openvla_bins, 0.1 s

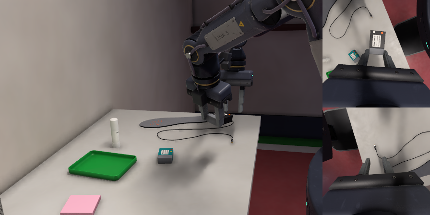R 231 2 1168, 0 99 16, -92 -7 39, 36. L 137 28 971, 19 76 62, 69 34 -64, 41. Camera 1241, -6 -95 -31

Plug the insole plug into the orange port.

127 136 128 125 118 126 84 128 128 128 128 114 125 72
